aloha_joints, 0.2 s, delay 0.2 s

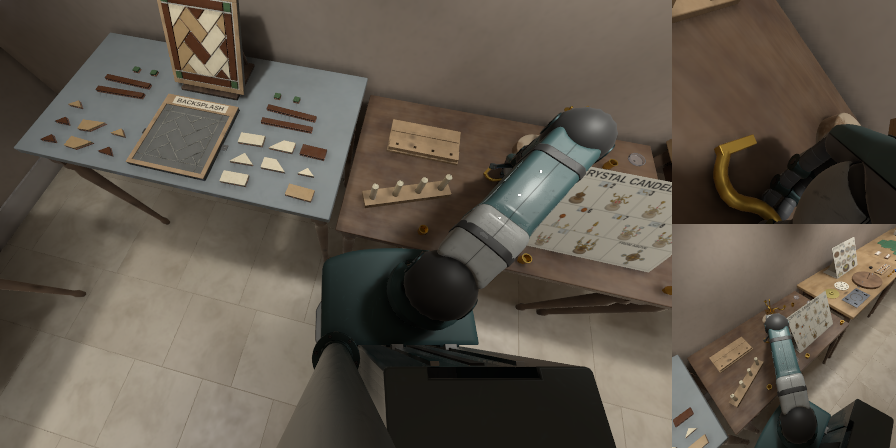R joints 45 70 77 1 -27, 516 -463 17, -22 -17 -96, 91 -40 -13, 10, tips 15 28 124, 24 52 125, 6 52 125. Torso joints 708. Base. Head 0 69. Camera -5 173 873, 36 0 -93, 0 -100 0
[0.791, 1.223, 1.336, 0.024, -0.477, 0.10, 0.015, 0.028, 0.124, 0.024, 0.052, 0.125, 0.006, 0.052, 0.125, 0.708, 0.000, 0.000, 0.000, 0.000, 1.200]

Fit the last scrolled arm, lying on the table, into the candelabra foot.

[0.793, 1.193, 1.361, 0.037, -0.481, 0.00, 0.017, 0.052, 0.116, 0.022, 0.044, 0.121, 0.005, 0.043, 0.120, 0.707, 0.000, 0.000, 0.000, 0.000, 1.198]
